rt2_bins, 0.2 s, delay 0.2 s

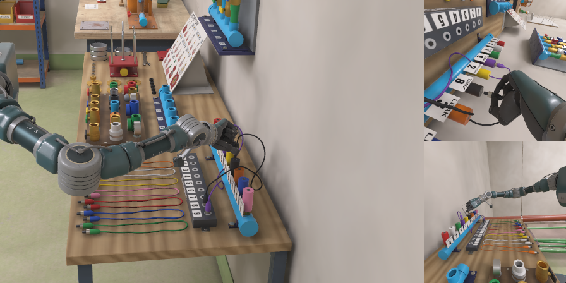R 746 -138 170, 86 -1 -51, 1 100 0, 1, tips 18 35 107, 19 58 109, 7 45 63, -10 43 56, -22 42 51. Base. Camera 369 -1564 915, 18 88 -44, 98 -18 5

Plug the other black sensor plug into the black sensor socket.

0 129 129 126 128 128 128 255 128 128 128 128 128 128 128 128 128 128 128 128 128 128 128 128 128 128
